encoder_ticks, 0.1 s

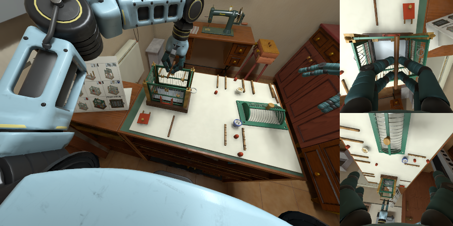R joints 106 62 -98 57 -55 99 -9, 523 -403 266, 2 52 -85, -99 -13 -10, 112, tips 19 -79 123, 19 79 123, -19 79 123, -19 -79 123. L joints 114 12 -114 62 111 -95 -47, 559 117 240, -2 21 -98, 2 98 21, 5, tips 19 10 131, 19 -11 131, -19 -11 131, -19 10 131. Torso joints 736. Base. Head 14 57. Camera 122 15 562, 52 13 -84, 24 -97 0
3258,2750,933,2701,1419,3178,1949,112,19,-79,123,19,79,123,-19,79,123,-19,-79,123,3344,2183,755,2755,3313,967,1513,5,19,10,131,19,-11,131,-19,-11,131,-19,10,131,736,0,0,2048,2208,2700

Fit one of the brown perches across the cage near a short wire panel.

3262,2712,916,2594,1368,3224,1845,112,19,-79,123,19,80,123,-19,79,123,-19,-79,123,3346,2177,664,2786,3221,947,1535,0,19,3,128,19,3,125,-19,2,125,-19,-4,125,737,0,0,2048,2208,2700
